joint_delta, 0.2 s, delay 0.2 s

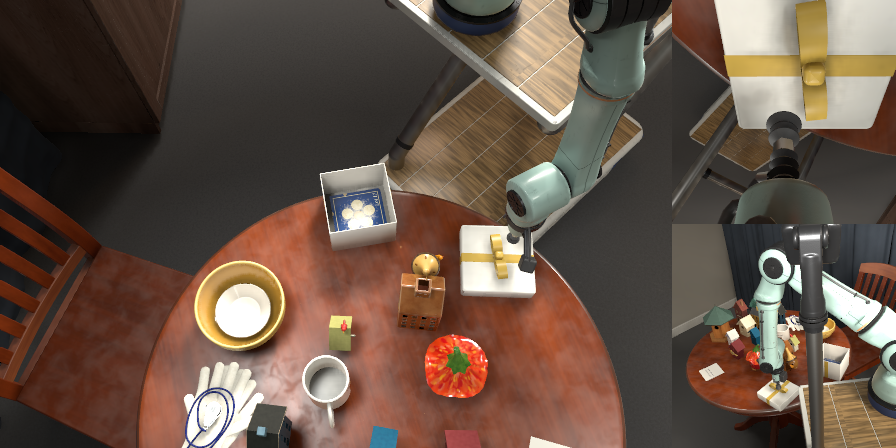R joints -62 52 2 122 -12 6 16, 517 309 74, 0 0 -100, 85 -52 0, 40. Camera 1031 475 1264, -22 -32 -92, -74 67 -6

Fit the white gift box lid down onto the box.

R500508499498500493499500
